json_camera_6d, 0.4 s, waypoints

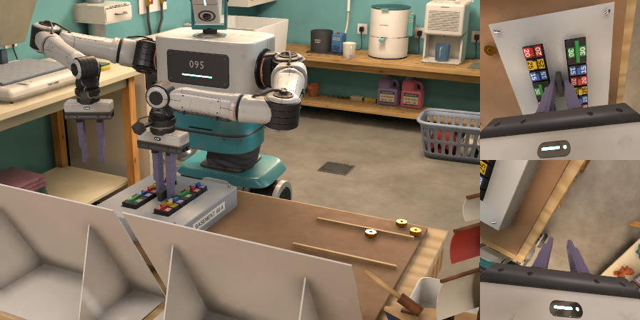R -418 -8 1905, 1 94 34, -100 0 3, 36. L -193 83 1729, 1 94 34, -89 -15 43, 22. Base. Camera 749, -1 -94 -34
{"right": {"position": [-0.418, -0.008, 1.905], "rotation": [-0.029, 0.340, -0.940, -1.000, -0.001, 0.031], "gripper": 0.036}, "left": {"position": [-0.193, 0.083, 1.729], "rotation": [-0.460, 0.307, -0.833, -0.888, -0.152, 0.434], "gripper": 0.022}, "base": [0.000, 0.000, 0.000]}

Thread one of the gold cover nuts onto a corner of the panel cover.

{"right": {"position": [-0.418, -0.008, 1.905], "rotation": [-0.029, 0.340, -0.940, -1.000, -0.001, 0.031], "gripper": 0.036}, "left": {"position": [-0.192, 0.049, 1.717], "rotation": [-0.460, 0.306, -0.834, -0.888, -0.153, 0.434], "gripper": 0.022}, "base": [0.000, 0.000, 0.000]}
